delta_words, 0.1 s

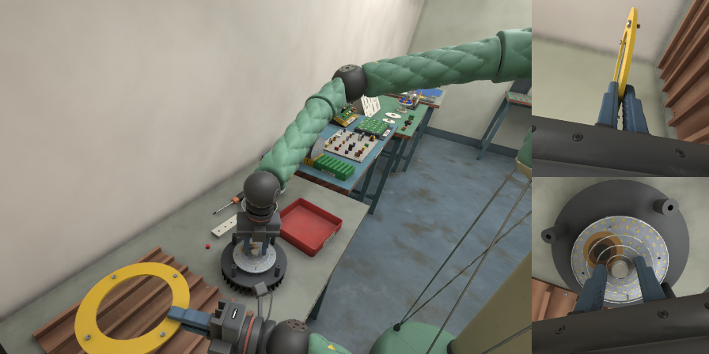R 26 583 540, 0 100 1, 100 0 9, 37. L -114 485 282, -97 1 22, 1 100 0, 7. Base. Camera 658, 5 53 84, 100 -9 0

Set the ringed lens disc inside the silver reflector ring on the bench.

R right 0 tipaway 0 close 5 L up 1 tipleft 1 close 7
